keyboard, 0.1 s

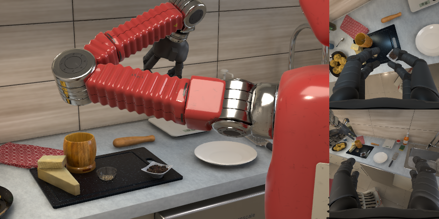R 581 157 1278, -68 47 56, 65 5 76, 126, tips 18 -74 147, 18 74 147, -18 74 147, -18 -74 147. L -21 333 1354, -32 86 40, 95 26 20, 28, tips 18 27 147, 18 -17 147, -18 -17 147, -18 17 147. Camera 635, 0 30 95, 100 0 0

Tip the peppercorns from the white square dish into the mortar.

L> d1 f3 w1 k1 x11 thumb 0 -3 0
